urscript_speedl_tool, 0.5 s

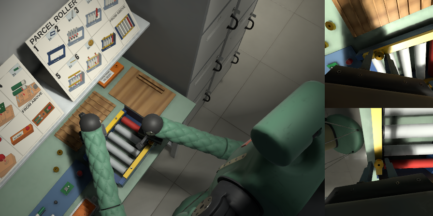R 34 1659 606, 0 100 1, -91 0 41, 34. L -218 1658 600, -1 100 0, 93 1 36, 33. Base. Camera 1742, 5 90 42, 100 -5 0

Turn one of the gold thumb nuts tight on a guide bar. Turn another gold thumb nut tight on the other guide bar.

speedl(in_tool([-0.001, 0.001, 0.000, 0.01, 0.01, -1.71]), a=5) # right
rq_move(183) # right
speedl(in_tool([0.002, 0.000, -0.001, 0.01, -0.01, -1.71]), a=5) # left
rq_move(183) # left
set_base([0.000, 0.000, 0.000])
